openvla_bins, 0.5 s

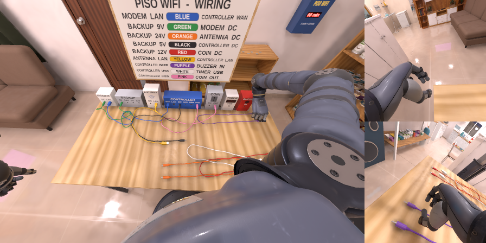R 456 -23 735, 16 57 81, 5 81 -58, 11, tips 17 29 107, 17 66 108, 6 43 74, -10 40 66, -21 39 59. L -549 183 423, -12 27 95, 94 -27 19, 22, tips 14 -28 124, 23 -65 125, 7 -66 125, -10 -40 66, -22 -39 59. Base. Head -26 54. Camera 625, 0 -58 -81

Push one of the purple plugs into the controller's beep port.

144 138 145 128 133 130 29 128 128 128 128 128 128 128 128 128 128 128 128 128 128 128 128 128 128 128 128 128 60 128 128 128 128 128 128 128 128 128 128 128 128 128 128 128 128 128 128 128 128
